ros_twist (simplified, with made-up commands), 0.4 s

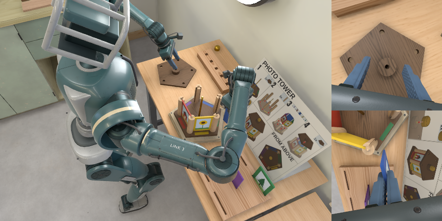R 466 -227 207, 3 0 -100, 97 23 3, 4. L 424 211 78, 39 -25 -89, -55 -84 -1, 59. Base. Camera 24 -649 1052, 20 52 -83, 93 -38 -1

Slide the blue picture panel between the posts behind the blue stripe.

right_twist: {linear: {x: -0.021, y: 0.227, z: 0.136}, angular: {x: -0.01, y: 0.06, z: 0.58}}
right_gripper: {position: 0.000}
left_twist: {linear: {x: 0.000, y: 0.000, z: 0.000}, angular: {x: 0.00, y: 0.00, z: 0.00}}
left_gripper: {position: 0.059}
cmd_vel: {linear: {x: 0.000, y: 0.000}, angular: {z: 0.000}}
